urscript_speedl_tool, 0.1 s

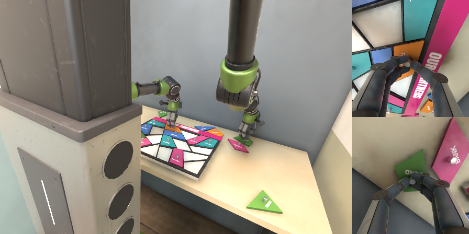R 418 440 825, 0 100 -1, -91 -1 -42, 2, tips 0 -9 146, 12 11 147, -12 10 147. L 18 420 865, 1 100 -4, 36 3 93, 0, tips 0 8 145, 12 -12 147, -12 -7 147. Base. Camera 1267, 3 40 92, 100 -8 0

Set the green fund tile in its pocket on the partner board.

speedl(in_tool([-0.001, 0.005, 0.006, 0.00, 0.00, 0.00]), a=5) # right
rq_move(254) # right
set_thumb([0.000, 0.027, -0.007]) # right
set_index([0.000, 0.017, -0.007]) # right
set_middle([0.000, 0.031, -0.007]) # right
speedl(in_tool([0.000, 0.000, 0.000, 0.00, 0.00, 0.00]), a=5) # left
rq_move(255) # left
set_thumb([0.000, 0.000, 0.000]) # left
set_index([0.000, 0.000, 0.000]) # left
set_middle([0.000, 0.000, 0.000]) # left
set_base([0.000, 0.000, 0.00])
